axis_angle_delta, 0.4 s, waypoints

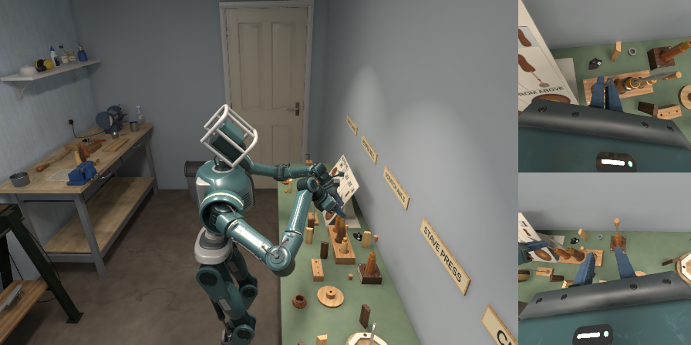R 520 -162 353, 69 21 -69, 28 -96 -1, 37. L 590 129 211, 57 -21 -80, -35 -94 -1, 4. Base. Camera 254 -1254 1076, -5 89 -45, 100 4 -2

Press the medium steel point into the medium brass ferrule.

right position: 0.0 0.1 -0.1
left position: -0.1 0.0 -0.6; rotation: -0.03 0.17 -0.99 0.8; gripper: 0.0
base: -0.1 0.1 0.0
